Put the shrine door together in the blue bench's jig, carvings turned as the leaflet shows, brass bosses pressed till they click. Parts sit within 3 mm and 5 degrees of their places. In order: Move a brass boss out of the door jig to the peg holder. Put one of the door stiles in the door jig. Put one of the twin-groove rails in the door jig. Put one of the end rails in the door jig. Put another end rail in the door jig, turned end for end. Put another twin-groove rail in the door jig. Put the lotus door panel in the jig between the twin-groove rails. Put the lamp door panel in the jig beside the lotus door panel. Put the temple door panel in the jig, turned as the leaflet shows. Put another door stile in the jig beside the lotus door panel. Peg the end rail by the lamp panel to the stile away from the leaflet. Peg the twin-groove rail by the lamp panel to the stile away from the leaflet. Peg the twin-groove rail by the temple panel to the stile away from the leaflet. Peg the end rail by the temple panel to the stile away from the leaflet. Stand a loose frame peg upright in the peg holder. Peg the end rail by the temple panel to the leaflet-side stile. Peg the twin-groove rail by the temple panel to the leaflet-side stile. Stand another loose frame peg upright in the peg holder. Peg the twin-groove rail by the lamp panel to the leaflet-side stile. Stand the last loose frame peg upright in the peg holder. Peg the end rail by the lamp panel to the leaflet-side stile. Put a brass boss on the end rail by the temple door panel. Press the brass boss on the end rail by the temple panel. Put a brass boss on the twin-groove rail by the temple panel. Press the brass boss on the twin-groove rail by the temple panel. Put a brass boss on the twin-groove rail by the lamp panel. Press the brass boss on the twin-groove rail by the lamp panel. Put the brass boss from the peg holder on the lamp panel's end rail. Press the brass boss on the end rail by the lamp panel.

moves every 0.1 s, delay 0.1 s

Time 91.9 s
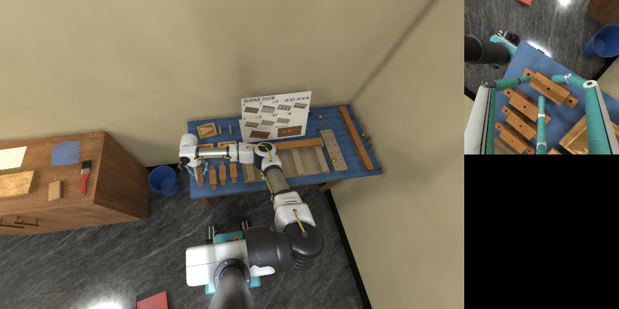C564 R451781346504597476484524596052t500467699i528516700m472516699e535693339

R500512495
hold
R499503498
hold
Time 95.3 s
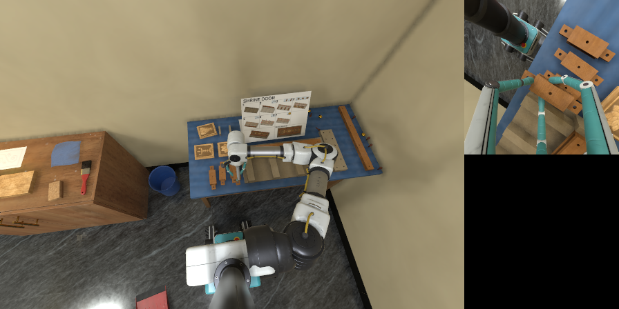C564 R512767345503597477485523596038t500475699i522512699m477513699e597681330

R566498521e541484475
R565498523499501500500e536485476
R564498524500501499500i479491493m521491493e532485477
R564499525e529487477
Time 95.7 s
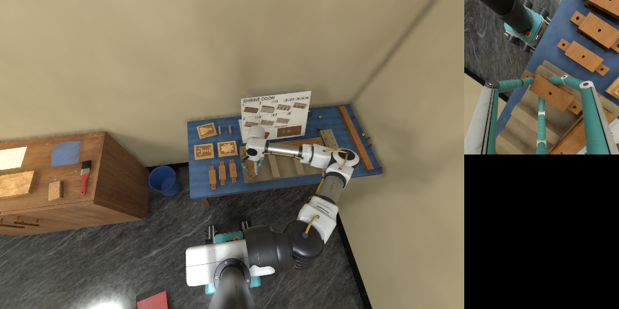C564 R535767352503597476486524596038t500475699i522512699m477513699e610676322

R562500523
R559502521
R547505516
R534508510
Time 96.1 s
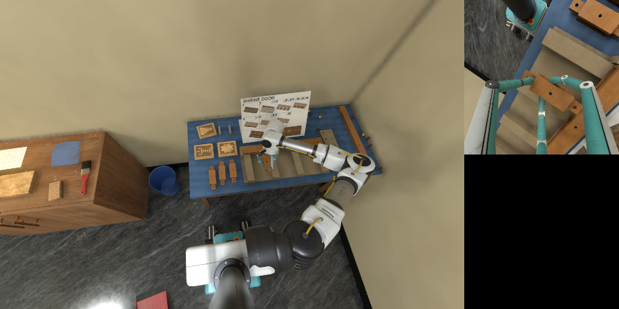C564 R556768361503597476486524596038t500475699i522513699m477513699e617673315

R518506505
hold
hold
hold
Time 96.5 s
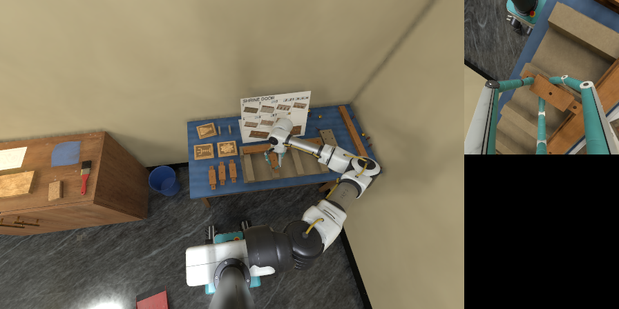C564 R562770363504597476486524596038t500475699i522513699m477514699e618674314

hold
Rt500513496i478491493m522492493
hold
hold
hold
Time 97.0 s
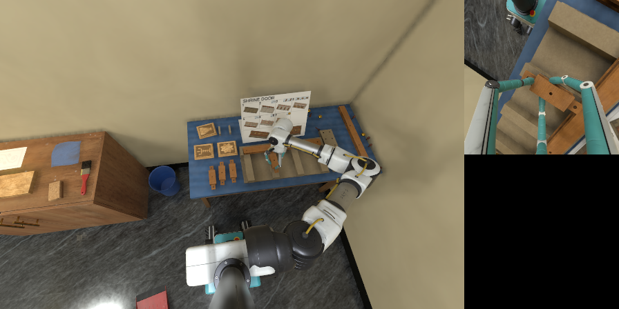C564 R562770363504597476486524596038t500476698i522513699m478514699e618674314

R499503497500501500500
R499506497
R500509497501501500500
R500508498
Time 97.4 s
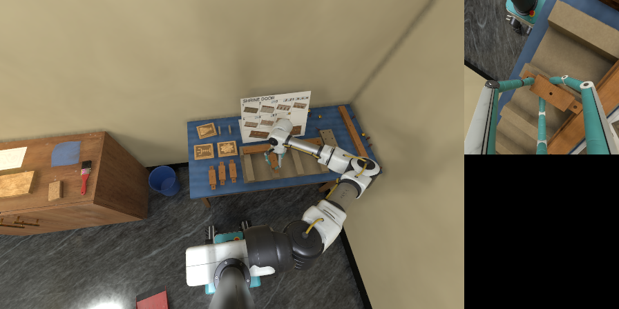C564 R562772363503597476487524596038t500476698i522513699m478514699e618674314

hold
hold
R498499501t500512497i478492493
R498499503
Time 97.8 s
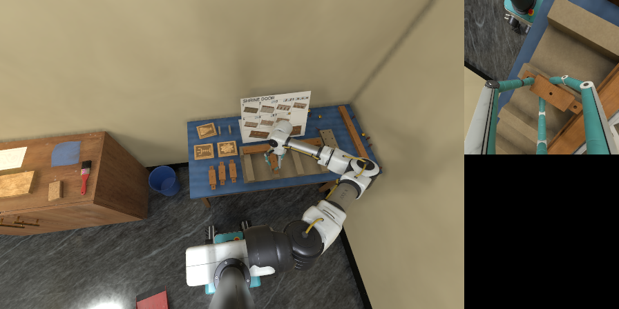C564 R562774363503597477487523596038t500476698i522513699m478514699e618675314

R498499505
R498499505
hold
hold
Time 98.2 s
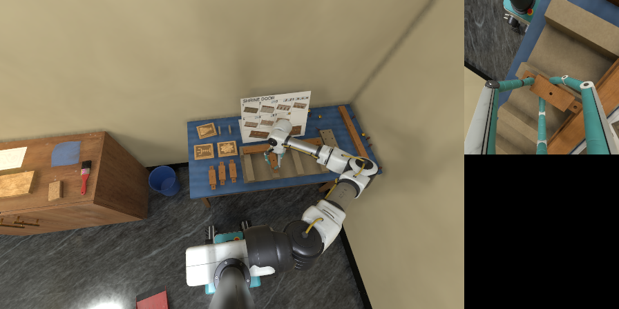C564 R562774364503597477487523596038t500476698i522513699m477514699e617675315

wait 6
R499499500500501500500t500511497i477493493m523491492
hold
hold
R499499503
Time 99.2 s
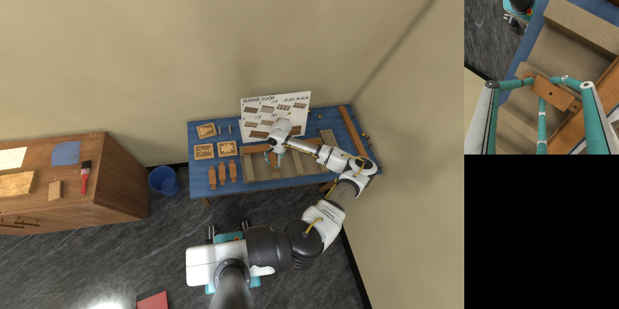C564 R562774365503597477488523597038t500476698i522513699m477514699e617675315

R499499507
R498499511
R497499513
R497499514
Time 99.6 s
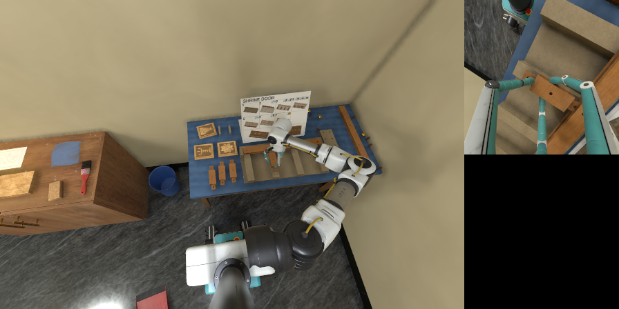C564 R562774367503597477488523597038t500476698i522513699m477514699e615676317

R497499513
R498499508
hold
hold
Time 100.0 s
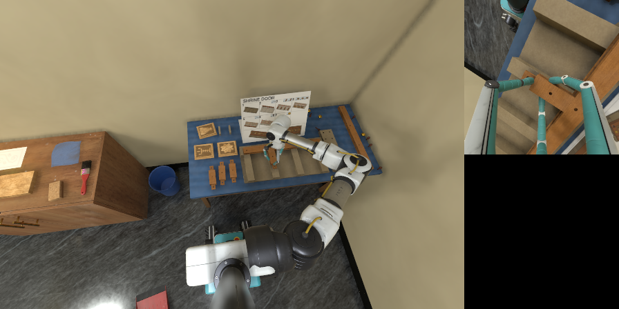C564 R561774371503597476488524596038t500475698i522512699m477513699e613676319

hold
R499498503t500506499i488497497m512496497
R498498504t500501500i500500501m500501500
R498498505t500499500i501501500m499501500
R498498505t500501500i500501500m500501500
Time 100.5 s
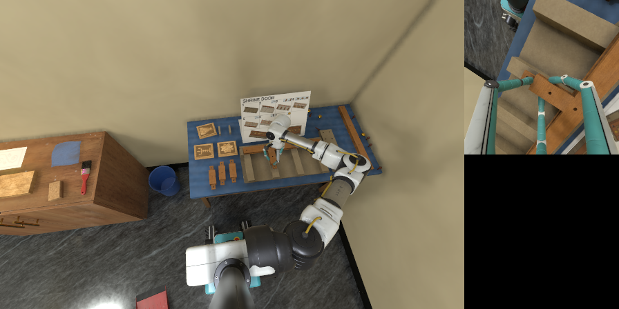C564 R561774372503597476488524596041t500472699i523511700m476513699e613677319

Rt500502499i500502499m500501500
Rt500503499i501502500m500502500
Rt500497499i508506500m494505500
Rt500496499i509507500m492506500
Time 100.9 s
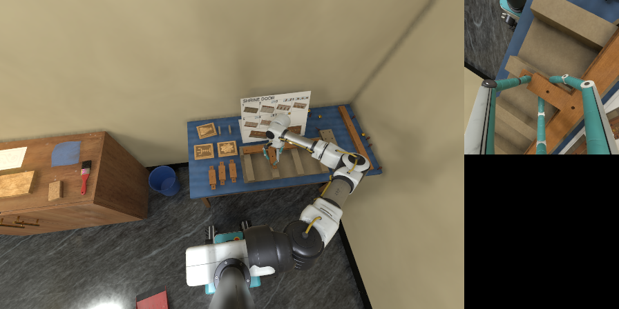C564 R561774373503597477488524596047t500467699i524513699m475514699e612677320

Rt500496500i506504500m494504500
R499496499t500497500m498501500
R500489497t500499500e503492500
R499480496t500502500i498499500m501499500
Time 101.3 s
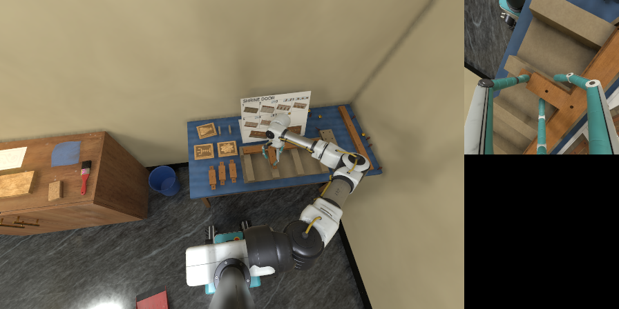C564 R561773373503597477488523597062t500462699i532518699m468519699e613676319

R493471495t500504500i496498500m503498500
R484467493i497498500
R465472490t500501500i498498500
R448482485t500507499i491495498m509495498
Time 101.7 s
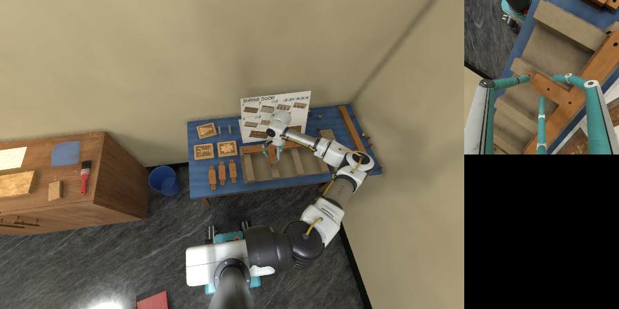C564 R558764371503597477488523597055t500465699i529517699m471517699e613672320

R436492483t500500501i499499500m501499500
R432497481t500506500i492496499m508495499e471507523
R431498481t500498501i505503501m496502501
R430498481m496502501
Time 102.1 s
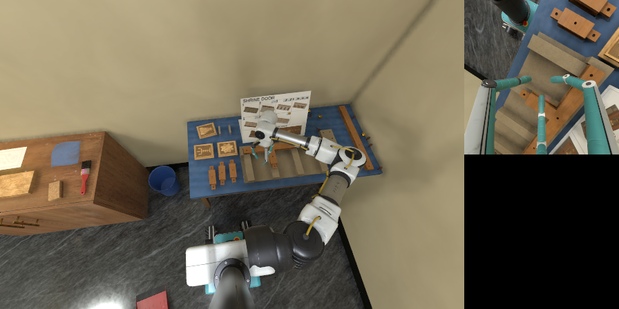C564 R540761366503597477488523597046t500469699i524514699m475514698e607674325

R431499481499499501500
R430500481
R431500481e457509521
R431499481e455507520
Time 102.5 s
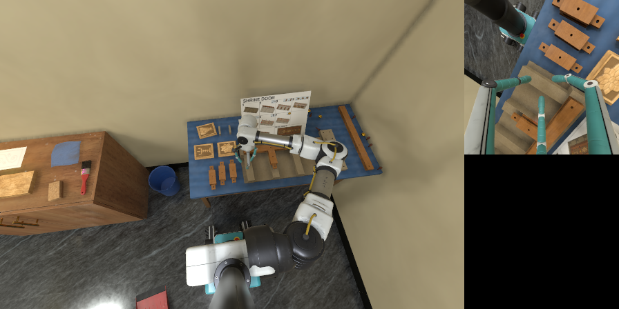C564 R514761359503597476487524596052t500467700i528516699m472516699e590678335

R431499481
R431500481
R432503480
R434509479
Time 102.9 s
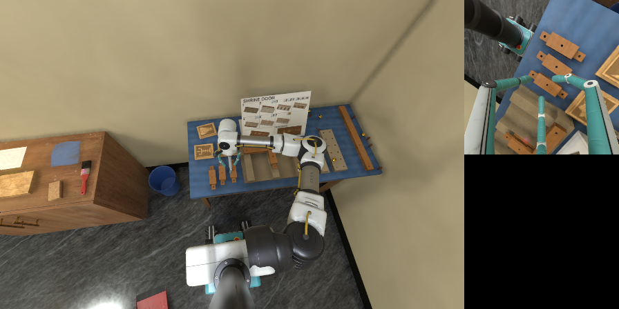C564 R491762353503597476487524596053t500467700i529516699m472516699e572681341

R443523478
R455536478e462522499
R473539481e476521496
R487534486
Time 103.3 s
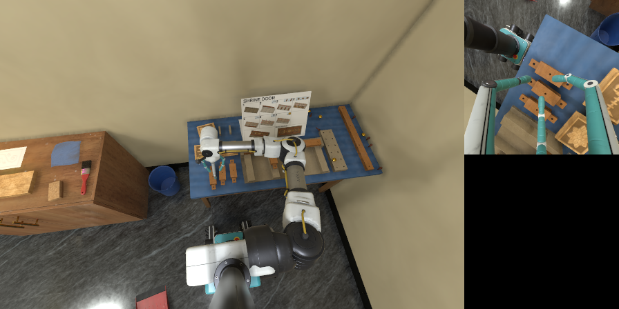C564 R473770346504597476487524596053t500467700i529516699m472516699e558688342

R496521492
hold
R500502498500500500500
hold
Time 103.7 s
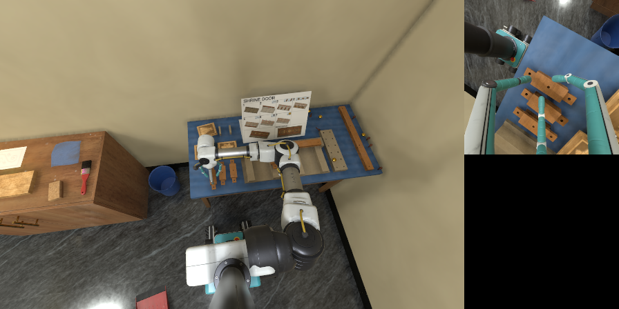C564 R471777344503597476487524596053t500467700i529516699m472516699e557691341

R499499499
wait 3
R499504498
R499509497
R500514496500499500500
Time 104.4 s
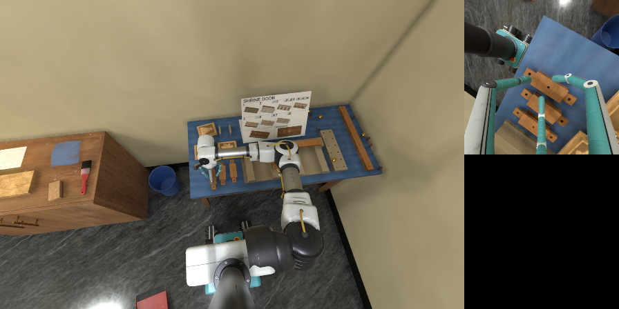C564 R471778343503597476487524596053t500467700i529516699m472516699e557691340

R500514496
R500514496
R499512496
R499507497
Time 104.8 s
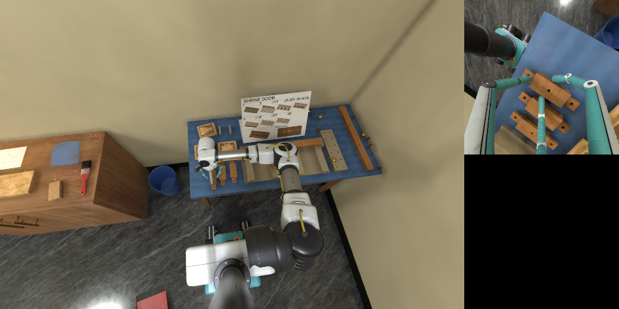C564 R471783342503597476486524596052t500467700i529516699m472516699e556694339

R499503498
hold
Rt500503500i498499500m502499500
Rt500505500i496498500m504498500
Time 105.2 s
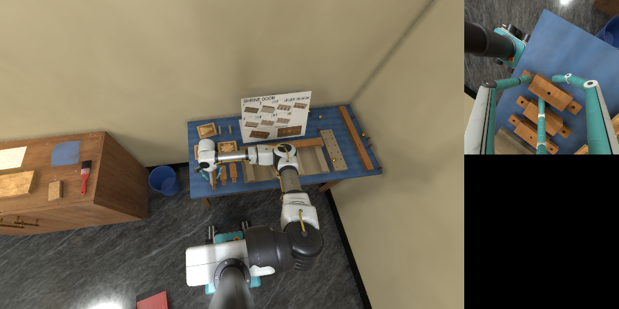C564 R471785342503597476486524596051t500468700i528516699m472516699e556694339

Rt500505500m504498500
Rt500505500i496498500m504498500
Rt500501500i496498500m499500500
Ri496498500
Rt500505499i496498499m506497499
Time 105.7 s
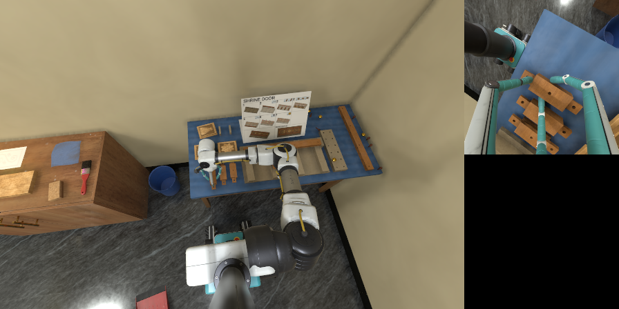C564 R471785342503597476486524596044t500472700i524514700m474515700e556694339

Rt500512497i489494497m515492496
Rt500518495i482489494m522488493
Rt500517495i479488493m522488493
Rt500514496i479490493
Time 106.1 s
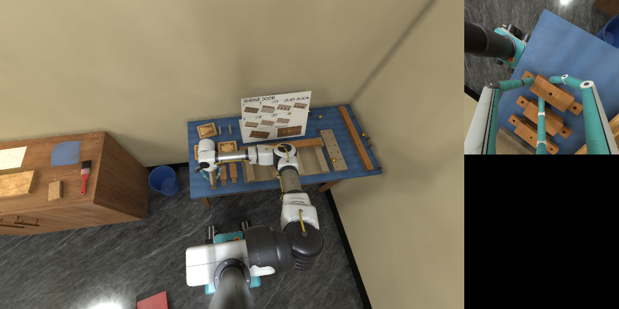C564 R471785342503597476486524596038t500476698i522511699m477513699e556694339

hold
Ri479492493
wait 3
Ri478493493
R500500499
hold
hold
R500491499
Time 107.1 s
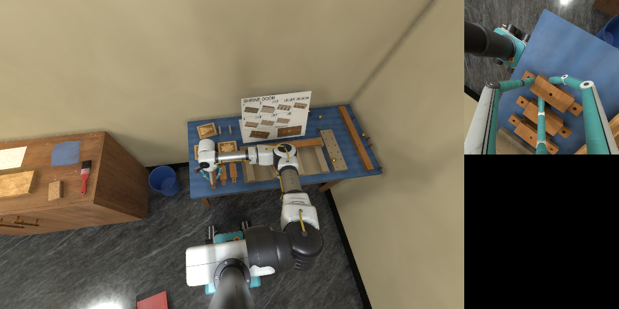C564 R471785342503597476486524596037t500477698i522512699m476513699e556694339

R502481499i478493493m522490494
R510473498
R522471495
R537473492e541483500
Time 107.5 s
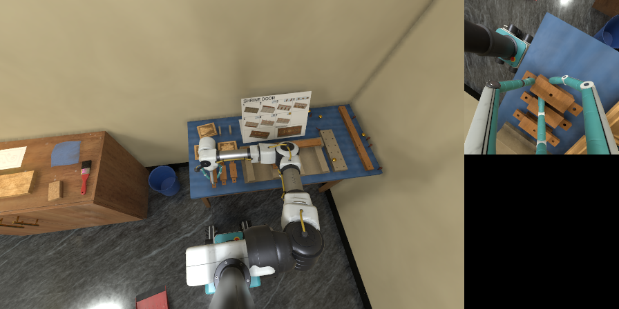C564 R475778342503597476486524596037t500478698i521513699m476514699e561691340

R549476491t500511497i478492493m523490493
R556478493
R559481496
R559484505
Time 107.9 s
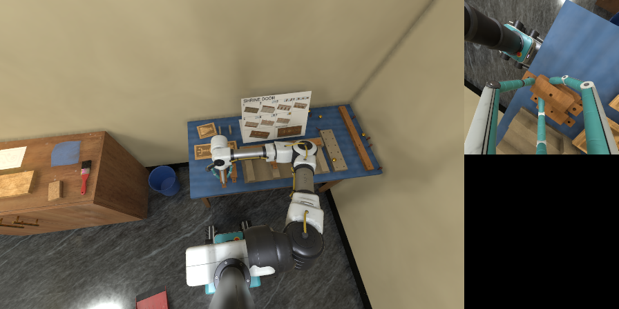C564 R492770340503597476486524596037t500478698i521513699m476514699e579686338

R558487513
R555491523i477493493m524491493e542482485
R552495529
R549499533
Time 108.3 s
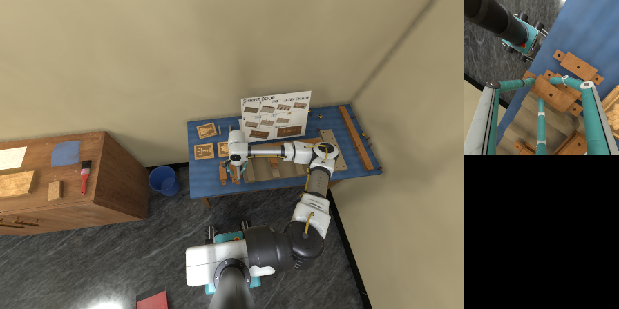C564 R511767347503597476486524596037t500478698i521514699m476514699e594680333

R544502532
R535505525t500510498
R524507516
R513506507
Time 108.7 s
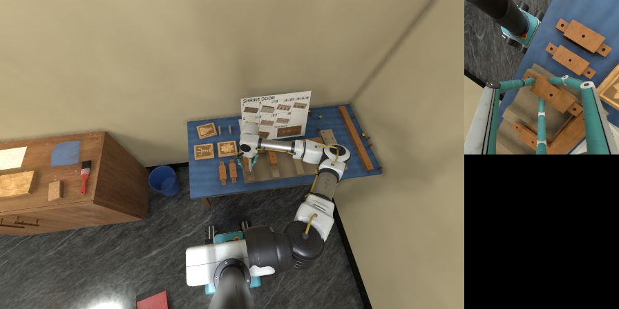C564 R524769356503597475486525596037t500478698i521514699m476514699e600679329

hold
hold
Rt500509498i477493492m525492492
R499499499
hold
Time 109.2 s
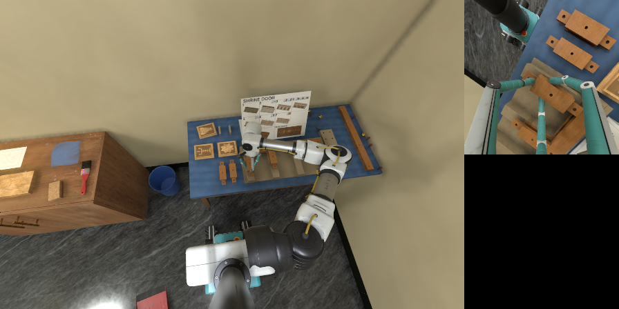C564 R526770357503597476486524596037t500478698i521514699m476514699e600679329

hold
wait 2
R499502498500499500500
R498506497501498499500t499507498i476494492
R498509497
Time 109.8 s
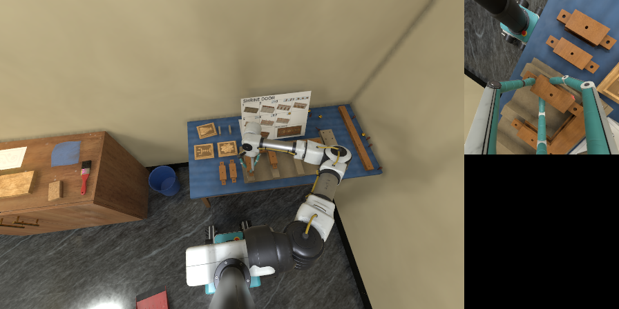C564 R526770357503597476486524596038t500478699i522514699m476515699e600679329

R498508498
hold
hold
R499500501
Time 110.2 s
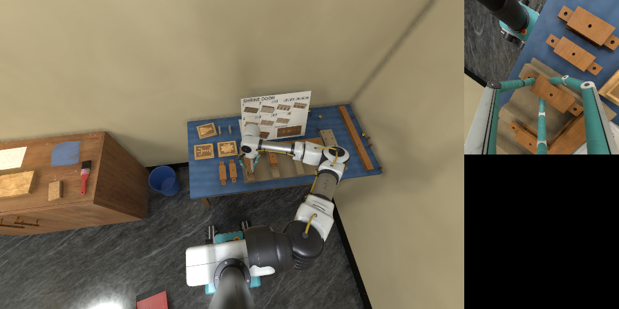C564 R526773357504597476485524596038t500478698i522514699m476515699e599681329

R499499503
R499499504
R499499505
hold
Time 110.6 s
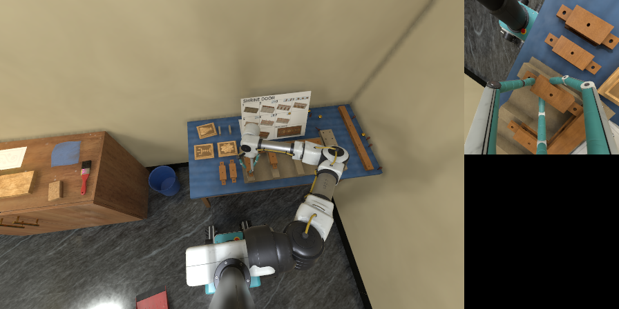C564 R525773358504597476485524596038t500478698i522514699m476514699e599681329

Rt499506499m526492492
R499499500
hold
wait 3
R499499502
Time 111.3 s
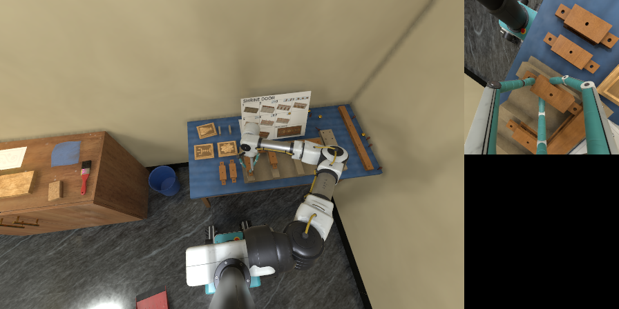C564 R525773359504597476485524596038t500478699i522514699m476514699e598681330

R498499505
R498499508
R498499509m526493492
R498499511
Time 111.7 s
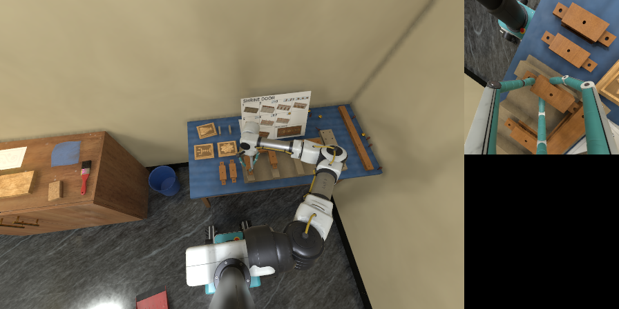C564 R525773361504597476485524596038t500478699i522514699m476515699e597681330

R498499511
R497499511
R498499510
R498499507
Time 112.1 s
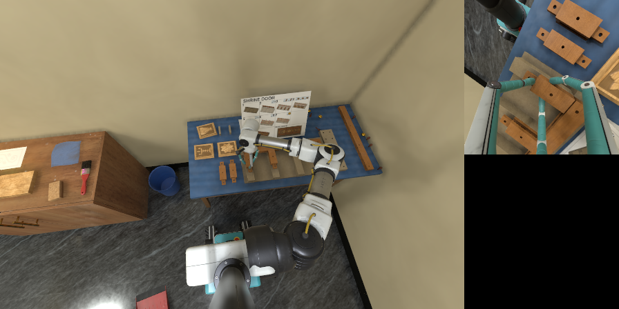C564 R525773365504597476485524596038t500477699i522513699m476514699e595681332

hold
hold
hold
R499499504t499506499i482495495m519495495
R498499505t500502500i494499499m507499499
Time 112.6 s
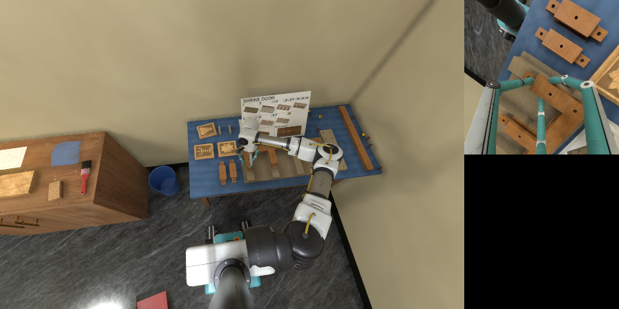C564 R525773366505597476485525596038t500476699i522512699m476513699e594681333

R498498506t500500499i500501500m500501500
R498498506t500501500i500502500
Rt500502500i501502500m500503500
Rt500503499i501502500m499502500
